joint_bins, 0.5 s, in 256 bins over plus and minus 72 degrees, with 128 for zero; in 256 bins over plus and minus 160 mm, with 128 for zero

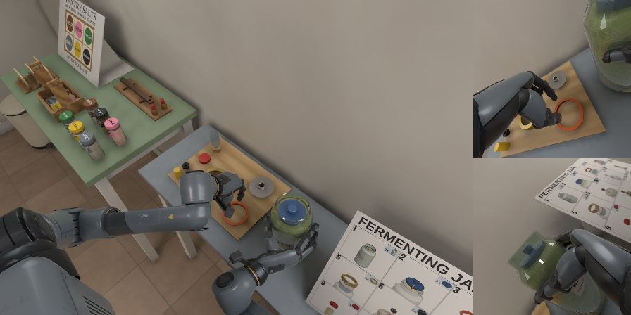R joints 63 24 -111 95 -24 -96 -146, 544 62 909, 80 59 -9, 59 -80 1, 96, tips 17 -13 121, 30 110 122, 6 106 125, -18 105 121. L joints 0 39 -27 127 4 -85 57, 491 238 861, -1 0 -100, -95 -30 1, 14, tips 17 -25 124, 25 -68 125, 6 -43 75, -13 -40 67. Torso joints 655. Base. Camera 244 -160 1630, 36 52 -77, 78 -62 -6

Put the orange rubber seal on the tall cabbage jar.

128 128 128 128 128 128 128 238 128 128 128 128 128 128 128 128 128 128 129 128 128 128 128 128 128 128 128 128 128 148 128 130 107 129 128 128 128 128 128 128 128 128 128 128
